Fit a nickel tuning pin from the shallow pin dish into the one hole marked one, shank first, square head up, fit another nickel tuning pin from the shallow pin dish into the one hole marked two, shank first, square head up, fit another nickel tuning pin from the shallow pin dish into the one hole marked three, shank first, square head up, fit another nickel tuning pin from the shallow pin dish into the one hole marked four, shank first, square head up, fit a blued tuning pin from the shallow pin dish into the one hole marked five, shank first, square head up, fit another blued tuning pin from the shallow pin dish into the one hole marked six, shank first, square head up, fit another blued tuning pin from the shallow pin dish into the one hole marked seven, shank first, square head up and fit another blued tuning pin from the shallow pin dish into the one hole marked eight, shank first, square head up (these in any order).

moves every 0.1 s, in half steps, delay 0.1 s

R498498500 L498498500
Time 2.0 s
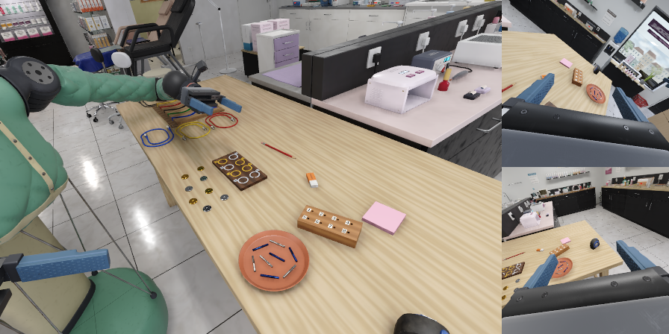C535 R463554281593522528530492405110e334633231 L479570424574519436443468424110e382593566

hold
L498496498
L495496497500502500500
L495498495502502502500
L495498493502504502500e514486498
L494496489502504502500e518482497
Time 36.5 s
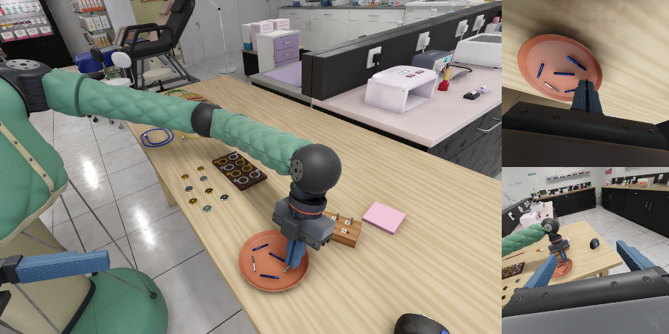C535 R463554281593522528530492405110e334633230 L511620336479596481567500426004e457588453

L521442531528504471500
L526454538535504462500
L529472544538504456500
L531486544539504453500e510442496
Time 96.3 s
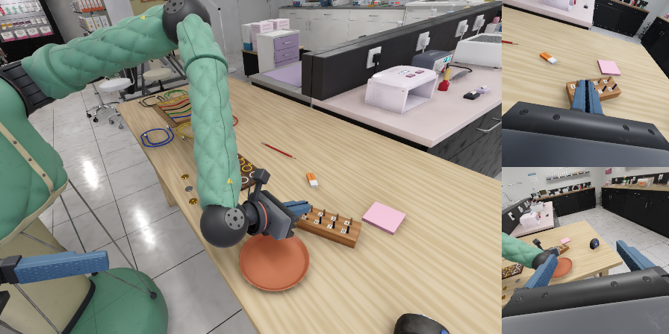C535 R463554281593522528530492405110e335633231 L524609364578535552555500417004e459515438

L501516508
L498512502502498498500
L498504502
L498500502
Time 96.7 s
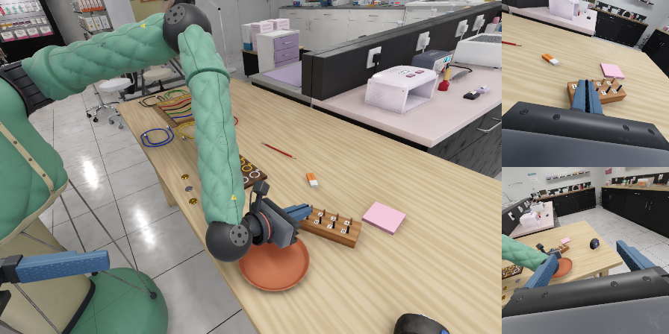C535 R463554281593522528530492405110e335633231 L524613365578529555558500419004e459519433

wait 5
L498498502
L498500502
L498504502
L498504502
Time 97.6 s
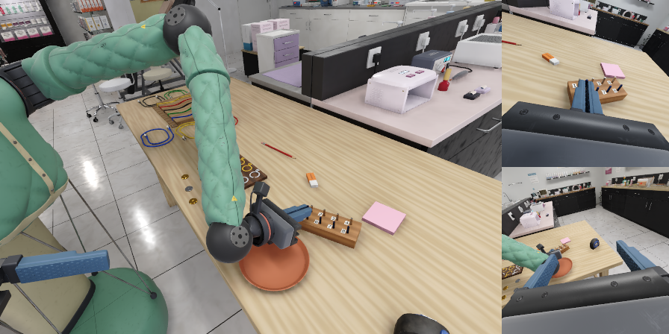C535 R463554281593522528530492405110e335633231 L524613365578529556558500419004e459520433

L496502503
L496502503
L498504502
L498506502
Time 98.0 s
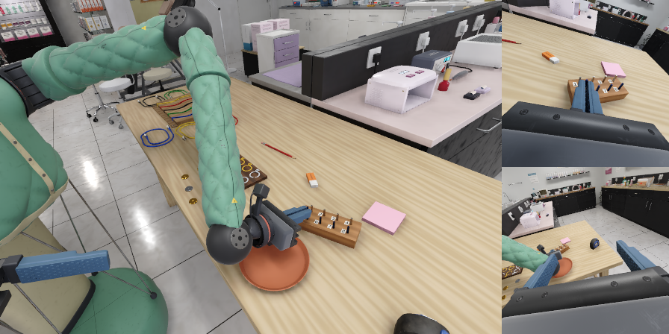C535 R463554281593522528530492405110e335633231 L524615365578529556558500419004e459520433

L498508502
L498508502
L498506502
L498504502
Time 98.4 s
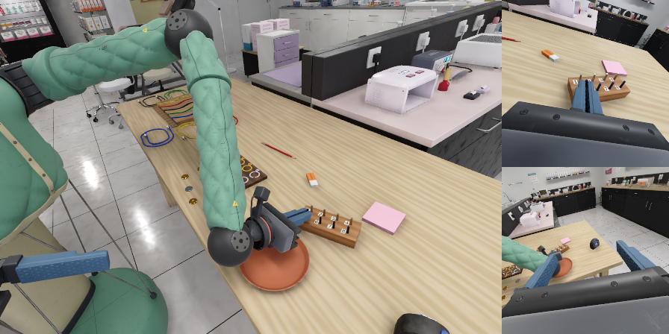C535 R463554281593522528530492405110e335633231 L524617365578529556558500419004e459522433

L498504502
L496504503
L498504502
L498500502
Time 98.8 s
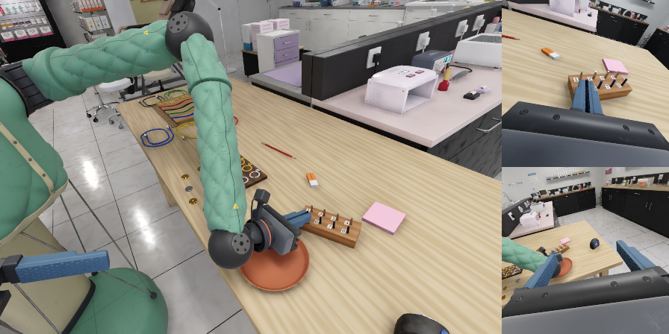C535 R463554281593522528530492405110e335633231 L524618365578529556558500419004e460523432

hold
hold
hold
L498496502500500500510
hold
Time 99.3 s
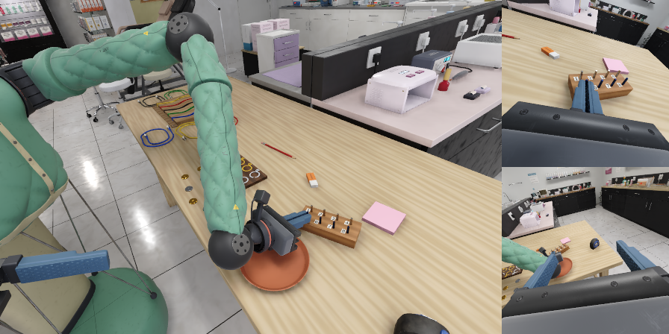C535 R463554281593522528530492405110e335633231 L524619365578529556558500419004e460524432

hold
hold
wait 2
L498486502
L496472503
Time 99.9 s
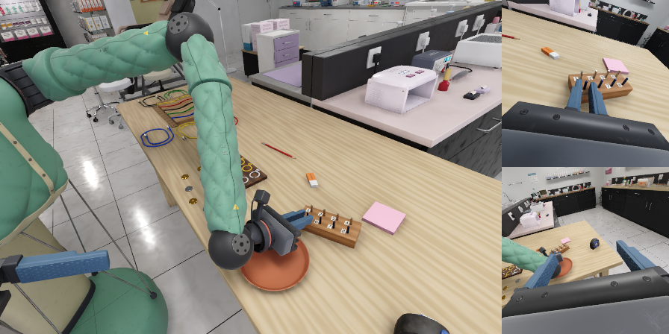C535 R463554281593522528530492405110e335633231 L524619365578529556558500419014e460523432

L492454499498500502500e496478499
L485440494495500507500e495468505
L475428484488500514500e495464517
L462426476485500521540e494464525
